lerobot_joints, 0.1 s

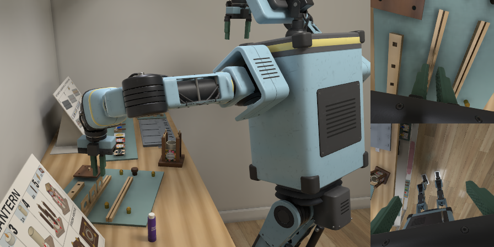R joints 135 23 -81 81 118 -115 67, 417 -113 491, 0 0 -100, 0 -100 0, 110. L joints 62 96 -69 99 91 -70 -39, 314 598 83, 1 0 -100, -67 -74 0, 14. Torso joints 500. Base. Camera -634 963 578, 76 -57 -31, -60 -80 1
{"right_j1.pos": 134.5, "right_j2.pos": 22.9, "right_j3.pos": -80.5, "right_j4.pos": 80.9, "right_j5.pos": 118.5, "right_j6.pos": -114.7, "right_j7.pos": 67.0, "right_grip.pos": 100, "left_j1.pos": 61.6, "left_j2.pos": 95.9, "left_j3.pos": -69.2, "left_j4.pos": 98.7, "left_j5.pos": 91.1, "left_j6.pos": -69.9, "left_j7.pos": -38.7, "left_grip.pos": 13, "t1.pos": 499.5, "forward.pos": 0.0, "left.pos": 0.0, "turn_left.pos": 0.0}

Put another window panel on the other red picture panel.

{"right_j1.pos": 134.5, "right_j2.pos": 22.9, "right_j3.pos": -80.5, "right_j4.pos": 80.9, "right_j5.pos": 118.5, "right_j6.pos": -114.7, "right_j7.pos": 67.0, "right_grip.pos": 100, "left_j1.pos": 61.3, "left_j2.pos": 95.7, "left_j3.pos": -69.4, "left_j4.pos": 98.6, "left_j5.pos": 90.9, "left_j6.pos": -69.5, "left_j7.pos": -38.6, "left_grip.pos": 13, "t1.pos": 499.5, "forward.pos": -0.1, "left.pos": 0.0, "turn_left.pos": 0.0}
